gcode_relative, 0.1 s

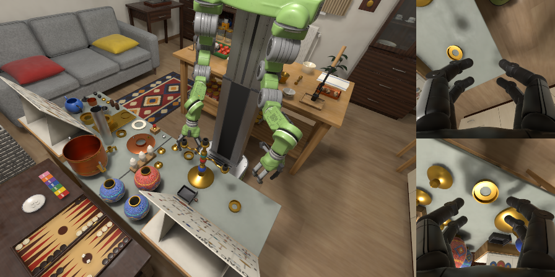R 423 -17 70, 24 10 -97, -40 91 0, 70, tips 18 -43 146, 18 43 147, -18 43 146, -18 -43 147. L 413 390 183, 0 0 -100, -86 52 0, 42, tips 18 29 146, 18 -29 147, -18 -29 147, -18 29 147. Base. Camera 973 398 883, -60 -34 -72, -57 82 10

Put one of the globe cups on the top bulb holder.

T1 G91 G1 X1.7 Y0.9 Z-8.3 A0.2 B0.2 C0.0 S70.1
T2 G91 G1 X0.0 Y0.0 Z0.0 A0.0 B0.0 C0.0 S41.9
